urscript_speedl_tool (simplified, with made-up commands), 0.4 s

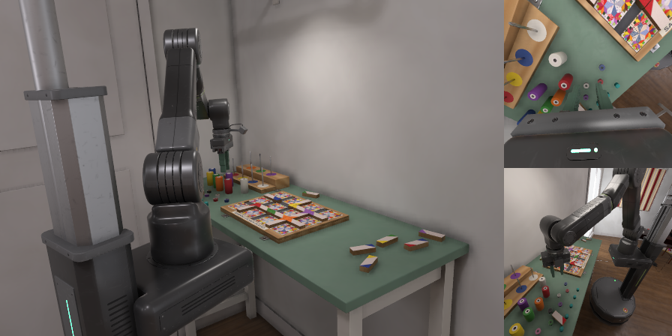R -126 356 1470, 1 100 -1, -25 0 -97, 30. Base. Camera 478, -1 24 97, 100 6 0

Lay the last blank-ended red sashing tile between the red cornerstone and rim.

speedl(in_tool([-0.248, -0.062, 0.122, 0.02, -0.01, -1.05]), a=5)
rq_move(186)
set_base([0.000, 0.000, 0.000])
